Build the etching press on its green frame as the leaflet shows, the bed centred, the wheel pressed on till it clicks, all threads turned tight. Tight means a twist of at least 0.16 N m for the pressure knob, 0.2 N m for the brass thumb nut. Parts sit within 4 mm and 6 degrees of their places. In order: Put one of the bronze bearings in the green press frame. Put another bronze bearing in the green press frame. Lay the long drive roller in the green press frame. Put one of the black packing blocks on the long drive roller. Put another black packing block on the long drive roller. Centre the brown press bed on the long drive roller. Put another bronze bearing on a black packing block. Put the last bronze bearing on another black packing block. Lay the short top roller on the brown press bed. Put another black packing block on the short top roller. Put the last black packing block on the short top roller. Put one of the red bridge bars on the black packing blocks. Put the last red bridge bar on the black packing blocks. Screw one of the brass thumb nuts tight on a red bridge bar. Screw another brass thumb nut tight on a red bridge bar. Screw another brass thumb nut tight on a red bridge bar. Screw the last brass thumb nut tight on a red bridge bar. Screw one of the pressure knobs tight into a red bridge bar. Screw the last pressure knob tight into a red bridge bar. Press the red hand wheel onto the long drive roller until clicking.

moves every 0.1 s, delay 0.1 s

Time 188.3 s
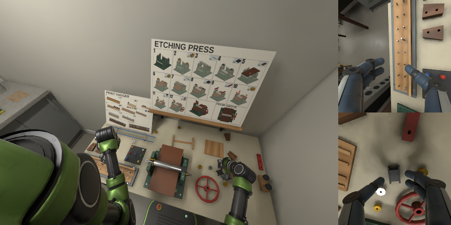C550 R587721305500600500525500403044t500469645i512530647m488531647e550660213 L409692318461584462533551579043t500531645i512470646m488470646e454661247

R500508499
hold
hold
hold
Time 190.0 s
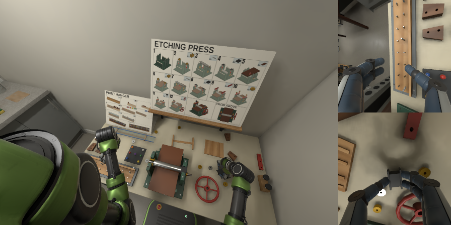C550 R585720306500600500526500403022t500481644i512520646m488521646e550660212 L409692318461584462533551579043t500531645i512470646m488470646e454661247

R442459523500483500500
R436460525500481501500
R433461525500480501500
R432462525500480501500
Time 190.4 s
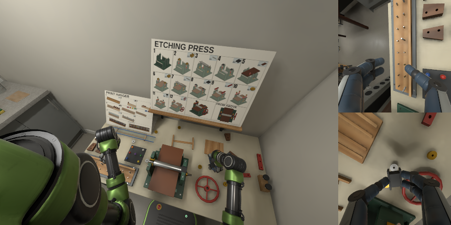C550 R568707313501600500542499409022t500481644i512520646m488521646e554660214 L409692318461584462533551579043t500531645i512470646m488470646e454661248

R430463525500479501500
R429463523500479501500
R428464520500479501500
R426466513500479501500
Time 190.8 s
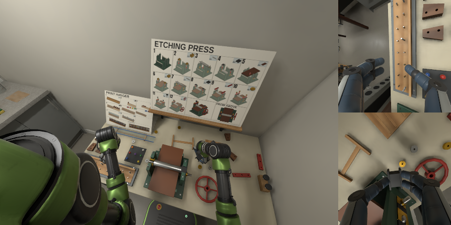C550 R546695321501600500562499422022t500481644i512520646m488521646e557661224 L409692318461584462533551579043t500531645i512470646m488470646e454661247

R425469505500479501500
R424472495500479501500
R424474486500480501500
R424477477499481501500
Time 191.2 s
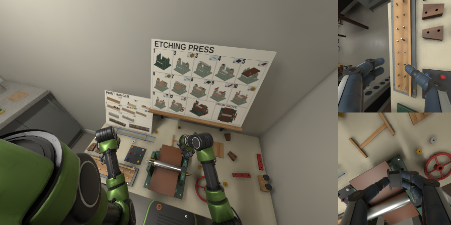C550 R522685324501600500579499438022t500481644i512520646m488521646e555661235 L409692318461584462533551579043t500531645i512470646m488470646e454661247

R425480472499481501500
R425485471499482501500
R426490474499482501500
R432496482500484501500
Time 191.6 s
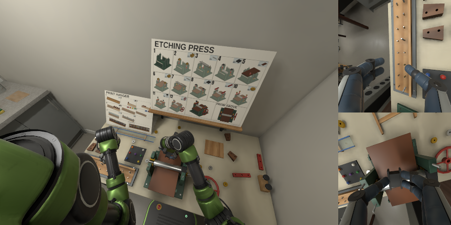C550 R498678317501600500590499457022t500481644i512520646m488521646e550660241 L409692318461584462533551579043t500531645i512470646m488470646e454661247

R441502490500486501500t500528486i500473488m500473488
R459508496500491501500
R476511499500494501500
R490509499
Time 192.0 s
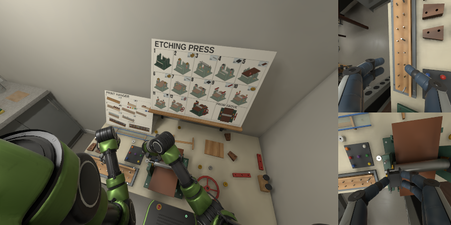C550 R477678313501600500596499472022t500481644i512520646m488521646e542658246 L409692318461584462533551579043t500531645i512470646m488470646e454661247

hold
R500501498500500501500
hold
hold
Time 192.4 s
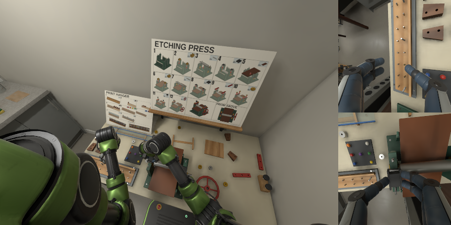C550 R475681313501600500597499474022t500481644i512520646m488521646e541657246 L409692318461584462533551579043t500531645i512470646m488470646e454661247

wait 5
R501499499
hold
hold
R500504499501500497500
R499509499501501495500
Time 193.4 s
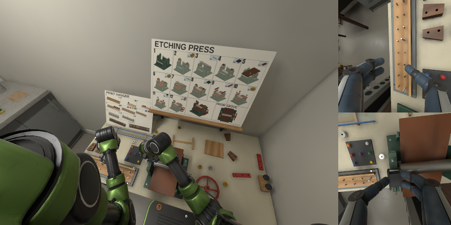C550 R475681313500600500596500474022t500481644i512520646m488521646e542658246 L409692318461584462533551579043t500531645i512470646m488470646e454661247

R499513499501501495500
R500513499
hold
R501505498
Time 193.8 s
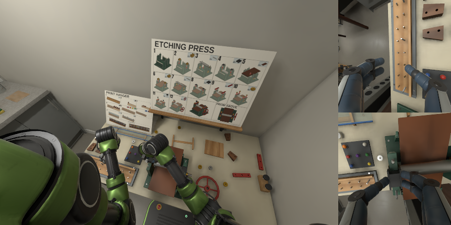C550 R474684313505600501596495473022t500481644i512520646m488521646e541657246 L409692318461584462533551579043t500531645i512470646m488470646e454661247

hold
hold
hold
hold
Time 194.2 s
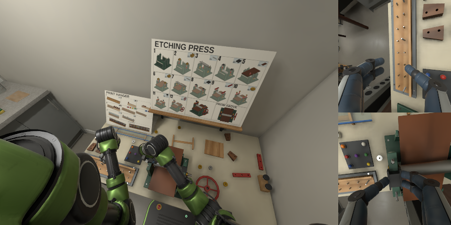C550 R474685313505600501596495473022t500481644i512520646m488521646e541658246 L409692318461584462533551579043t500531645i512470646m488470646e454661248

R501505500
R501510500
R502513500
R501512500
hold
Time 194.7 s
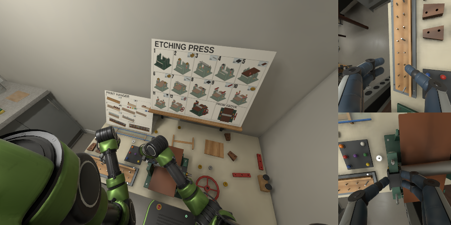C550 R474688313505600501596495473022t500481644i512520646m488521646e542658245 L409692318461584462533551579043t500531645i512470646m488470646e454661248

hold
hold
Rt500527487i500472487
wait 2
Rt500515495i500485495m500485495
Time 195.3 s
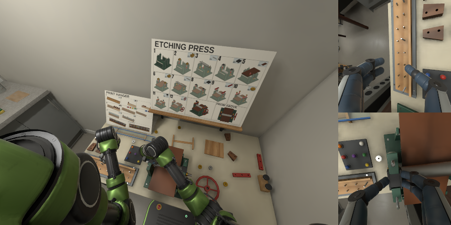C550 R474689313505600501596495473022t500481644i512520646m488521646e542658245 L409692318461584462533551579043t500531645i512470646m488470646e454661247

R501498499500501500500t500501500i500499500m500499500
R503491499t500499500i500501500m500501500
R506482499t500498499i500503500m500503500
R517475499501503500500t500497500i500504500m500503500
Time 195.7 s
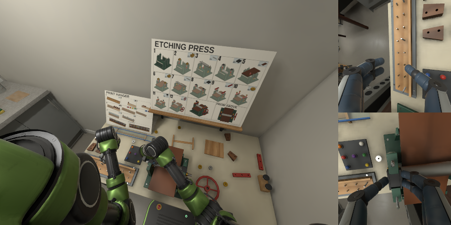C550 R474689313505600500596495472026t500479644i512522647m488522647e542658245 L409692318461584462533551579043t500531645i512470646m488470646e454661247

R531473498500506500500t500494500i500507500m500507500
R550475496500511499500t500493501i500506500
R566478496500515499500
R576482495500518499500t500497501i500502500m500502500
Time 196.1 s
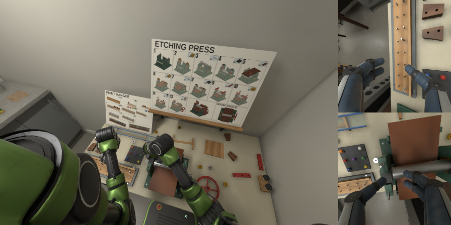C550 R483681313505600500594495467038t500473644i512528647m488528647e545658243 L409692318461584462533551579043t500531645i512470646m488470646e454661247

R581486495500519499500t500498501
R582491495500519499500i500501500
R583496495501520499500
R583503495501520499500
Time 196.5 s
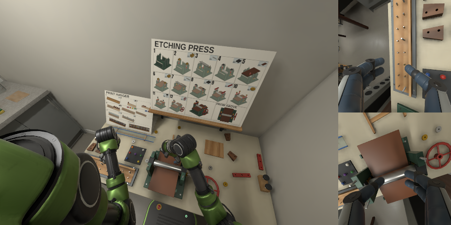C550 R507676312505600499586495448043t500469646i512529647m488529647e553661235 L409692318461584462533551579043t500531645i512470646m488470646e454661247

R582510494501521500500
R581517493500521500500
R580523493500521500500
R579527492500521500500
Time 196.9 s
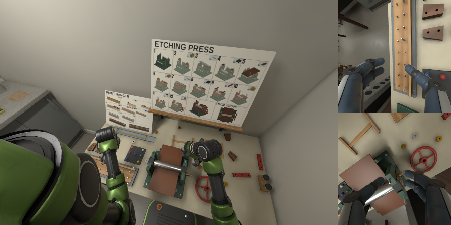C550 R534678311504600499571496430043t500469646i512530647m488529647e558661223 L409692318461584462533551579043t500531645i512470646m488470646e454661247

R578530492501521499500
R577531492501521499500
R577532491501521499500
R577532491500521500500
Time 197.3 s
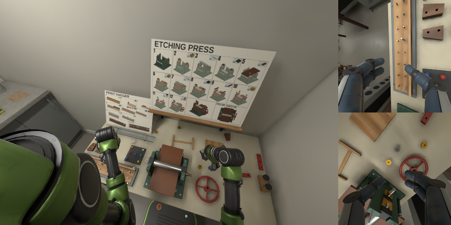C550 R559687308503600498553497415043t500469646i512530647m488529647e556660214 L409692318461584462533551579043t500531645i512470646m488470646e454661247

R577533491500521500500
R577533491500521500500
R576534491500521500500
R576534491500521500500
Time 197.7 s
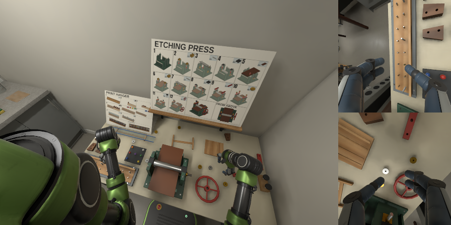C550 R584698306501600497532497405043t500469646i512530647m488529647e552660215 L409692318461584462533551579043t500531645i512470646m488470646e454661248

R575535491500521499500
R572535492500519499500
R566534492500518499500
R552530494500514499500
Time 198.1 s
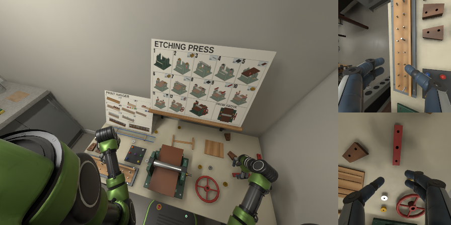C550 R608709303500600497509497400043t500469646i512530647m488529647e554661222 L409692318461584462533551579043t500531645i512470646m488470646e454661247

R536524495500510499500
R519516497
R508508498
hold
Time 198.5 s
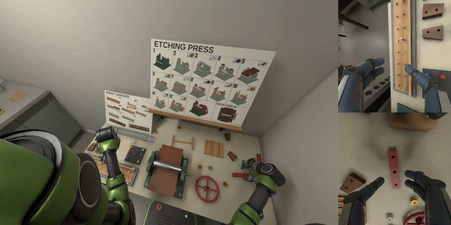C550 R622717302499600497496497400043t500469646i512530647m488529647e558661227 L409692318461584462533551579043t500531645i512470646m488470646e453661247

hold
hold
hold
hold
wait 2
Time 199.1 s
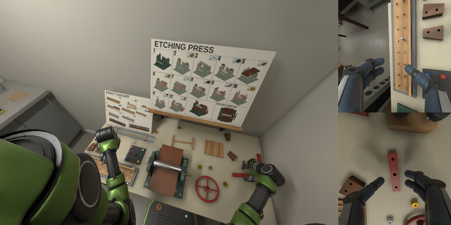C550 R623718302500600497496497400043t500469646i512530647m488529647e558661227 L409692318461584462533551579043t500531645i512470646m488470646e453661247

R499500500
hold
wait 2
R498509499t500501500
R498518498500499500500t500505499i500497500m500497500
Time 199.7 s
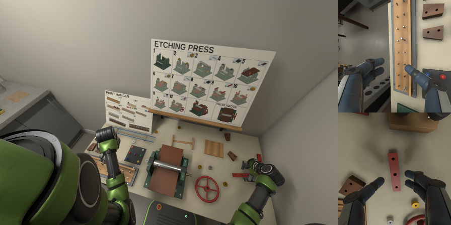C550 R623718302500600497496497400043t500469646i512530647m488529647e558661227 L409692318461584462533551579043t500531645i512470646m488470646e454661247

R497524498t500502500i500498500m500498500
R498523498t500506498i500495499m500496499
R499515499t500499500i500499500m500499500
hold
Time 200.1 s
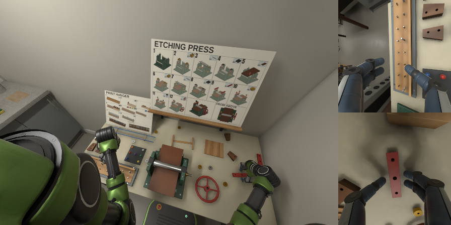C550 R622726302500600497496497400036t500474645i512526646m488527646e558661227 L409692318461584462533551579043t500531645i512470646m488470646e454661247

Rm500501501
Rm500501500
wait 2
Rt500507500i500492500m500491500
R500500499500501500500t500511500i500488500m500488500
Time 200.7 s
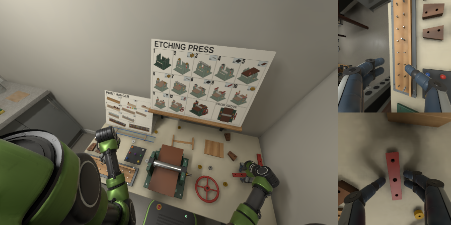C550 R622727302500600497496497400038t500472645i512527646m488527646e558661227 L409692318461584462533551579043t500531645i512470646m488470646e454661247

Rt500511500i500489500m500489500
R500500499500500500500t500502499i500498499m500499499
Rt500504498i500497498m500497498
R500501499500500500500t500510496i500493497m500493497
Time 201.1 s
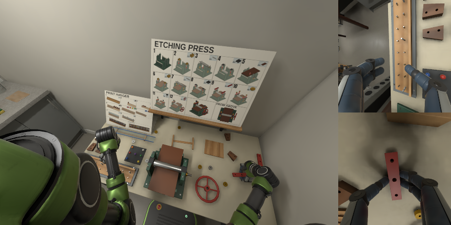C550 R622727302500600497496497400022t500480645i512518647m488519646e558661227 L409692318461584462533551579043t500531645i512470646m488470646e454661247

R500500499t500512495i500491497m500491497
R499498499500500500500t500513496i500490497m500490497
R497489499500498500500t500512496i500490497
R493478499500497500500m500490497
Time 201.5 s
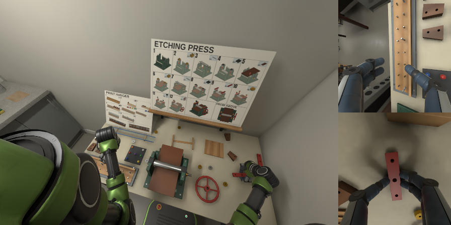C550 R622727301500600497496497400019t500482644i512518646m488518646e558661227 L409692318461584462533551579043t500531645i512470646m488470646e453661247

R480466498500491500500
R464460498500485500500
R446456497500478500500
R434455497500473501500
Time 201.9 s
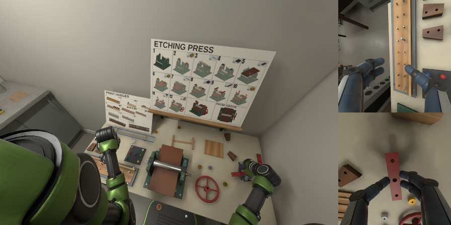C550 R615717301501600497507497400019t500482644i512518646m488518646e555661224 L409692318461584462533551579043t500531645i512470646m488470646e453661247

R427455496500470501500
R425457496500469501500
R424459496500469501500
R423460496500468501500
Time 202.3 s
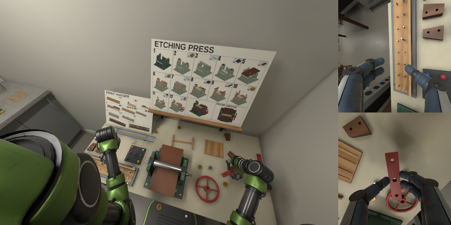C550 R592703301502600497539497408019t500482644i512518646m488518646e550660216 L409692318461584462533551579043t500531645i512470646m488470646e454661247

R423460496500468501500
R422460495500468501500
R422461495500468501500
R422461495500468501500
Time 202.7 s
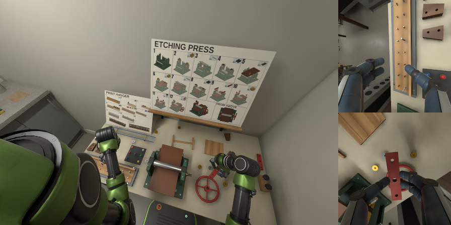C550 R567690300503600498568496427019t500482644i512518646m488518646e551660210 L409692318461584462533551579043t500531645i512470646m488470646e454661247

R422463496500468501500
R424465496500468501500
R432472496499472501500
R443480497499477501500
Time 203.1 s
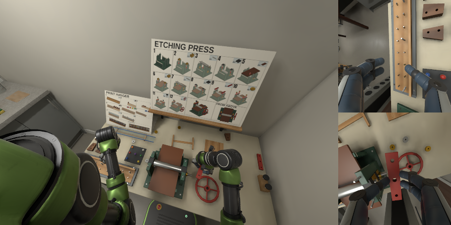C550 R542678299504600499590496456019t500482644i512518646m488518646e557660213 L409692318461584462533551579043t500531645i512470646m488470646e454661248

R461492497499484501500
R476500498500490501500
R489504498
R495502499500498501500
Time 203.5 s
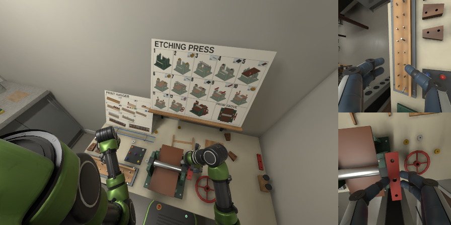C550 R530676298504600499596496473019t500482644i512518646m488518646e559661219 L409692318461584462533551579043t500531645i512470646m488470646e454661247

hold
hold
R500499499500500501500
hold
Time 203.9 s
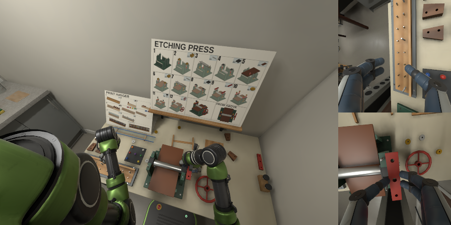C550 R529676298504600499596496474019t500482644i512518646m488518646e559661220 L409692318461584462533551579043t500531645i512470646m488470646e454661247

hold
hold
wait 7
R492500501
R485502503
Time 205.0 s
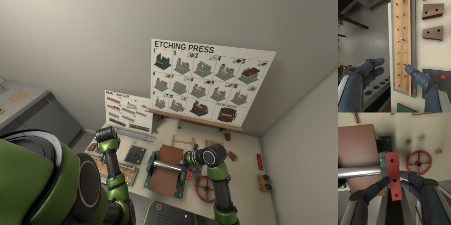C550 R529676298503600499596497474019t500482644i512518646m488518646e559661219 L409692318461584462533551579043t500531645i512470646m488470646e454661247

R481504504501500499500
R484506503
R490508501t500511496i500489496
R495508499
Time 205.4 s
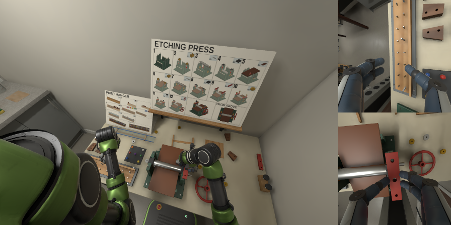C550 R524678300504600499596496474019t500482644i512518646m488518646e559661221 L409692318461584462533551579043t500531645i512470646m488470646e454661247

R499506498
hold
hold
hold
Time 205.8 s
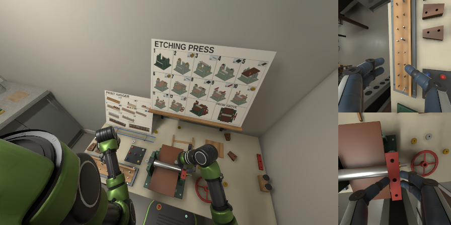C550 R523680300504600500596496474019t500482644i512518646m488518646e559661220 L409692318461584462533551579043t500531645i512470646m488470646e454661247

R500499499
hold
R500502499
R500507499
R500511499
R500513499
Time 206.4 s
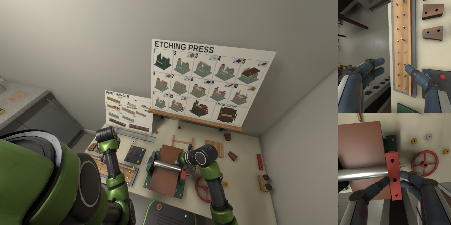C550 R523681300504600500596496474019t500482644i512518646m488518646e559661220 L409692318461584462533551579043t500531645i512470646m488470646e454661247

R500511498
hold
hold
hold
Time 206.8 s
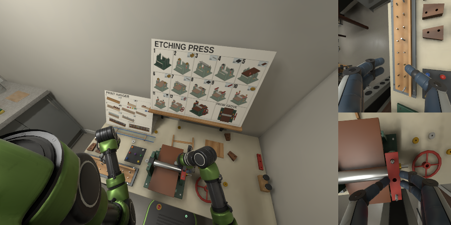C550 R522685300504600500596496474019t500482644i512518646m488518646e560661218 L409692318461584462533551579043t500531645i512470646m488470646e454661247

hold
R501500499500501500500t500506498i500494498m500495498
R501498499t500501500i500499500m500499500
R501490499t500499500i500502500m500502500
R503481500500501500500t500498500i500503500m500503500
R511476505500504499500t500497500i500504500m500504500
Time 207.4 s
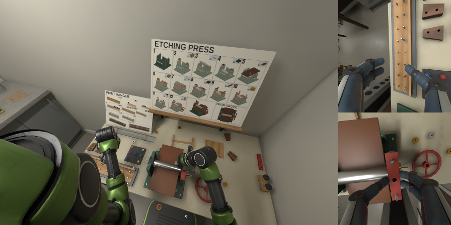C550 R523685300504600500596496473022t500480645i512519646m488519646e560661218 L409692318461584462533551579043t500531645i512470646m488470646e454661247

R522478512500509499500t500492500i500509500m500508500
R541485520500516497500t500483500i500516500m500516500
R557494525501522496500t500477500i500522500m500522500
R571503526501526494500t500473501i500526500m500526500
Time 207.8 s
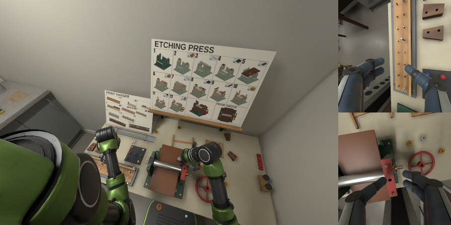C550 R529678303505600499594495465039t500472645i512528646m488528646e558661222 L409692318461584462533551579043t500531645i512470646m488470646e454661247

R578511523501528493500t500472501i500528500m500528500
R581517518501528492500t500475500i500523500m500528500
R582521515502528492500t500481499i500520499m500517500
R582523513502527491500m500510499
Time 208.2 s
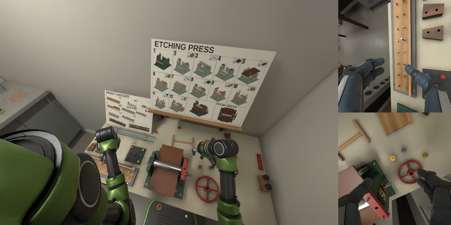C550 R552680311510599497578490439106t500438646i512560647m488562647e557661225 L409692318461584462533551579043t500531645i512470646m488470646e454661247

R582524512503527491500
R582525511503526490500i500502500
R583525509503526490500
R583525508504525490500m500501500
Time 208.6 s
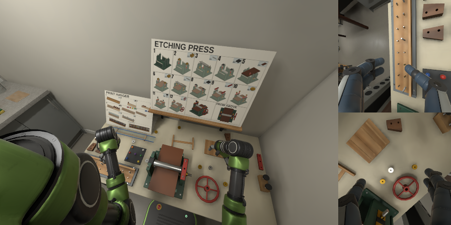C550 R579688316518598495555486418126t500427645i512572646m488571646e558661226 L409692318461584462533551579043t500531645i512470646m488470646e454661247

R583525507504525490500
R582525507505525490500
R582526506505525490500
R582526506506524489500
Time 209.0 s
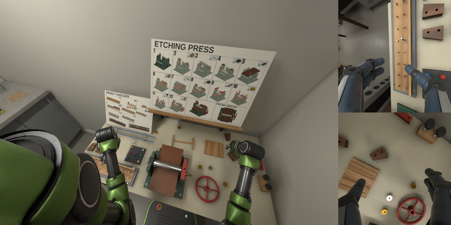C550 R606696319525596492528485405126t500427645i512572646m488572646e560661231 L409692318461584462533551579043t500531645i512470646m488470646e454661247

R582527506506524489500
R582527506506523489500
R582526506507523489500
R578526505507522490500
